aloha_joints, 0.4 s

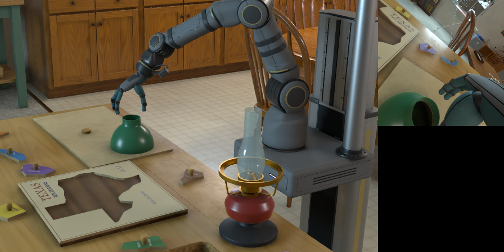R joints 10 17 -39 107 49 36 -61, 433 -280 128, -3 2 -100, 95 -30 -3, 68, tips 12 -1 104, 18 79 105, 3 80 105. Torso joints 483. Base. Camera 1151 1360 720, -46 -82 -34, -87 49 1
[0.172, 0.302, -0.676, 1.868, 0.848, 0.629, -1.073, 0.84, 0.012, -0.001, 0.104, 0.018, 0.079, 0.105, 0.003, 0.080, 0.105, 0.483, 0.000, 0.000, 0.000]

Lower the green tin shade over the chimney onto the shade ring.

[0.178, 0.347, -0.672, 1.900, 0.957, 0.595, -1.176, 0.81, 0.013, 0.000, 0.104, 0.018, 0.077, 0.105, 0.003, 0.079, 0.105, 0.482, 0.000, 0.000, 0.000]
